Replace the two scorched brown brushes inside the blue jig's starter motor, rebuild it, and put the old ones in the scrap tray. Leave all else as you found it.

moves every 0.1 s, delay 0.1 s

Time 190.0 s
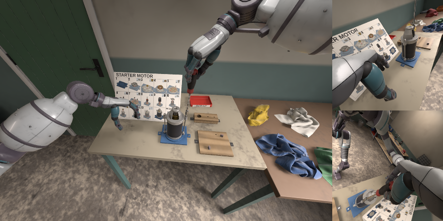C544 R524554358481598511413489452011t517537652i525581654m509555579e635520294 L449619361524595480434500425084t522494653i533390655m509390654e351599267

R505495501500502500500
R512491504500504500500
R525488508500507500500e512493485
R537489511500510500500
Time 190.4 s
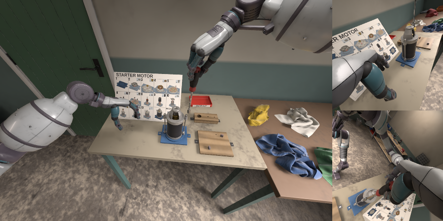C544 R529552360482598512411489456011t517537652i525581654m509555579e637519292 L449619361524595480434500425084t522494653i533390655m509390654e351599267

R548492515501513500500
R553500517501514500500e522504474
R554505518501514500500e521505474
R553510518500514500500e519505475
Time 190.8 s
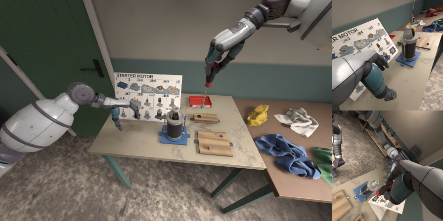C544 R546551367484597516405489471011t517537652i525581654m509555579e643520284 L449620361524595480434500425084t522494653i533390655m509390654e351599267

R551518517500514500500e517511478
R550522516501514499500e516510478
R548527516501513499500e515512478
R547528516501513500500e513510480
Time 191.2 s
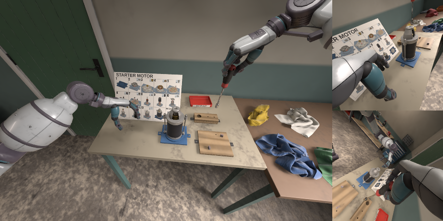C544 R570559374488597519401489493011t517537652i525581654m509555579e652524272 L449619361524595480434500424084t522494653i533390655m509390654e350599267

R547530516500514500500
R547531516500514499500
R547530516500514499500
R544529516500513499500e506509490
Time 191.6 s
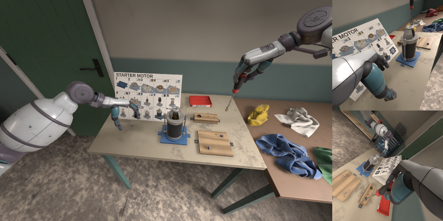C544 R587570380491597520401489510011t517537652i525581654m509555579e655528267 L449619361524595480434500424084t522494653i533390655m509390654e350599267

R532523514496509500500e500504500
R519517513492505500500
R514520517485504500500
R517528522479504500500t509540483
